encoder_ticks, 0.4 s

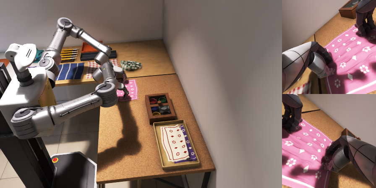R joints 97 -2 -80 78 -127 88 -79, 501 262 796, 4 0 -100, 100 0 4, 36, tips 14 25 133, 25 77 135, 6 78 135, -11 78 132. L joints 96 102 -119 118 -118 31 -128, 501 434 796, 1 0 -100, -100 1 -1, 30, tips 15 -27 134, 25 -73 135, 6 -73 135, -12 -74 131. Torso joints 575. Base. Camera 543 -986 1805, 6 78 -63, 99 -11 -4
3146,2030,1136,2930,607,3050,1149,36,14,25,133,25,77,135,6,78,135,-11,78,132,3146,3204,695,3386,701,2399,597,30,15,-27,134,25,-73,135,6,-73,135,-12,-74,131,575,0,0,2048

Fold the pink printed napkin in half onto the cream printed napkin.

3142,2031,1139,2921,617,3046,1137,50,12,15,134,25,80,135,6,80,135,-11,80,132,3145,3205,696,3387,697,2398,600,31,15,-26,135,25,-73,135,6,-74,135,-12,-74,131,575,0,0,2048
